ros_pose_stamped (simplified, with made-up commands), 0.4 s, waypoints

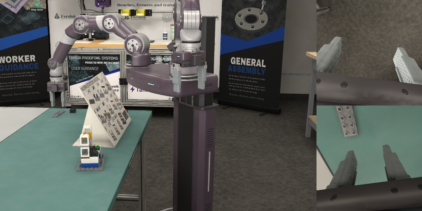R 340 -564 843, 0 1 -100, -76 65 0, 48. L 219 418 1089, 1 0 -100, -100 2 -1, 94. Base. Camera 1051 1455 1360, -54 -80 -25, -83 56 0
right_pose: {position: {x: 0.3397, y: -0.5639, z: 0.8428}, orientation: {x: -0.417, y: 0.909, z: 0.001, w: 0.003}}
right_gripper: {position: 0.0478}
left_pose: {position: {x: 0.2191, y: 0.4176, z: 1.0894}, orientation: {x: -0.699, y: 0.715, z: -0.001, w: 0.003}}
left_gripper: {position: 0.0940}
base: {forward: 0.0000, left: 0.0000, turn_left: 0.000}

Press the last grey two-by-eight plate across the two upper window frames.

right_pose: {position: {x: 0.3128, y: -0.6498, z: 0.8166}, orientation: {x: -0.408, y: 0.913, z: -0.004, w: -0.002}}
left_pose: {position: {x: 0.2189, y: 0.4168, z: 1.0896}, orientation: {x: -0.699, y: 0.715, z: 0.000, w: 0.003}}
